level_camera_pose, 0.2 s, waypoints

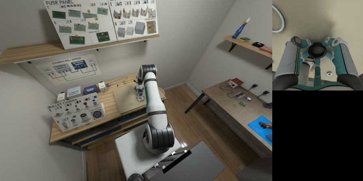R 45 917 733, 0 100 0, 98 0 -20, 50, tips 0 -34 146, 31 -10 146, 19 26 147, -20 27 147, -32 -10 147. Base. Camera 952, 0 78 63, 100 0 0
R511729433500600500598500480050t500500500i500500500m500500500r500500500l500500500 B500500500

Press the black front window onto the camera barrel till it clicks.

R512726433500600500598500480035t500513495i482506492m489484492r511485492l519506492
